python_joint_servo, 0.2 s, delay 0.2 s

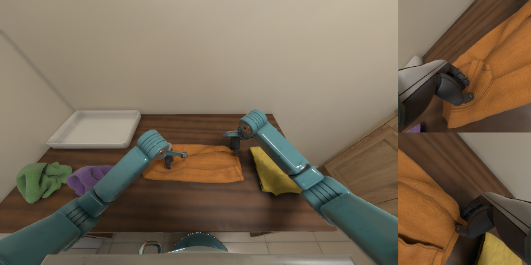R joints 42 22 -39 96 27 -97 41, 495 -166 827, -34 0 -94, 94 -6 -34, 21, tips 15 29 124, 21 65 125, 4 65 125. L joints 31 20 -41 115 12 -105 52, 430 130 828, -24 0 -97, -96 -14 24, 21, tips 15 -29 124, 21 -65 125, 4 -65 125. Torso joints 300. Base. Head 0 49. Camera 149 0 1353, 66 0 -75, 0 -100 0
right.servo_j([0.731, 0.391, -0.675, 1.684, 0.468, -1.696, 0.713])
right.gripper.move(0.021)
right.move_thumb(0.015, 0.029, 0.124)
right.move_index(0.021, 0.065, 0.125)
right.move_middle(0.004, 0.065, 0.125)
left.servo_j([0.536, 0.345, -0.718, 2.001, 0.206, -1.825, 0.900])
left.gripper.move(0.021)
left.move_thumb(0.015, -0.029, 0.124)
left.move_index(0.021, -0.065, 0.125)
left.move_middle(0.004, -0.065, 0.125)
torso.move(0.300)
base.move(0.000, 0.000, 0.000)
head.move(-0.001, 0.849)

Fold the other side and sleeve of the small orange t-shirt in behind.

right.servo_j([0.730, 0.392, -0.675, 1.686, 0.469, -1.698, 0.714])
right.move_thumb(0.015, 0.028, 0.124)
right.move_index(0.022, 0.066, 0.125)
left.servo_j([0.517, 0.366, -0.726, 2.038, 0.222, -1.802, 0.870])
left.move_middle(0.004, -0.065, 0.126)
head.move(0.001, 0.850)
